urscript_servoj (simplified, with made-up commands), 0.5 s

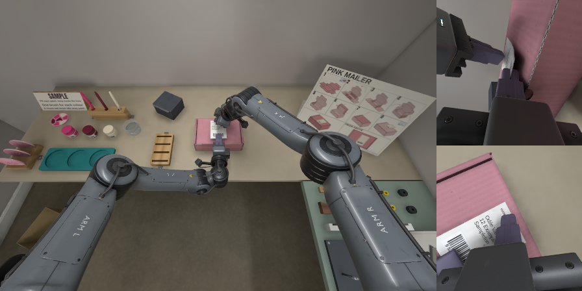R joints 80 5 -99 43 -45 3 53, 714 4 95, 37 35 -86, 92 -29 27, 0. L joints 70 8 -129 78 40 -74 1, 622 -2 87, 97 1 -23, -23 0 -97, 0. Torso joints 617. Base. Head 0 62. Camera 224 0 751, 47 0 -88, 0 -100 0
right: servoj([1.3880, 0.0790, -1.7340, 0.7443, -0.7844, 0.0477, 0.9313])
right: rq_move(255)
left: servoj([1.2132, 0.1323, -2.2600, 1.3657, 0.6979, -1.2891, 0.0235])
left: rq_move(254)
set_torso([0.617])
set_base([0.000, 0.000, 0.0000])
set_head([0.0007, 1.0801])

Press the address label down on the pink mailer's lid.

right: servoj([1.3618, 0.0649, -1.7411, 0.7114, -0.7605, 0.0513, 0.9158])
left: servoj([1.2175, 0.1333, -2.2644, 1.3735, 0.7025, -1.2958, 0.0217])
left: rq_move(227)
